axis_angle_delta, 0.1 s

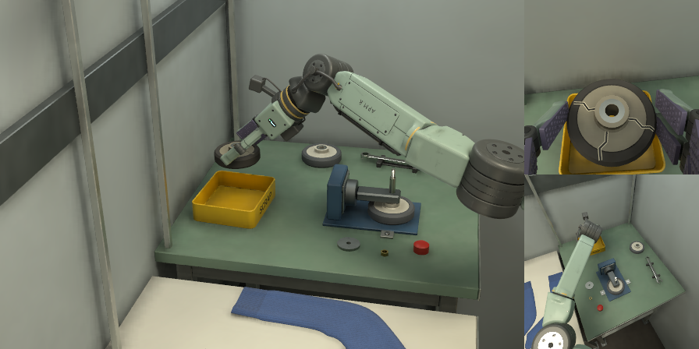R 983 -120 135, 72 -17 -68, -23 -97 1, 87. Camera 726 1209 766, 14 -88 -45, -99 -14 -3

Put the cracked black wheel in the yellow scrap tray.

position: 1.1 0.0 -3.1; rotation: 0.05 -0.99 0.12 0.6; gripper: 7.8
